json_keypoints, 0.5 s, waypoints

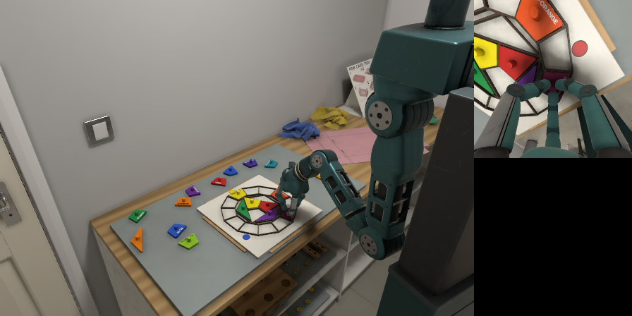R 368 57 53, 11 7 -99, -84 -53 -13, 12, tips 0 -14 152, 12 7 153, -13 7 152. Base. Camera -357 595 785, 78 -37 -51, -45 -89 -4
{"arm": {"points": [355.6, 48.1, 171.8, 381.6, 64.9, 54.8, 355.1, 48.2, 50.7], "thumb": [0.0, -13.9, 152.5], "index": [11.8, 6.8, 152.9], "middle": [-12.7, 7.3, 152.4]}, "base": [0.0, 0.0, 0.000]}

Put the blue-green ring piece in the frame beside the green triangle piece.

{"arm": {"points": [355.3, 48.3, 172.0, 386.3, 68.2, 55.8, 349.9, 45.3, 50.2], "thumb": [0.0, -19.9, 152.5], "index": [17.8, 9.8, 152.9], "middle": [-17.7, 10.3, 152.4]}}
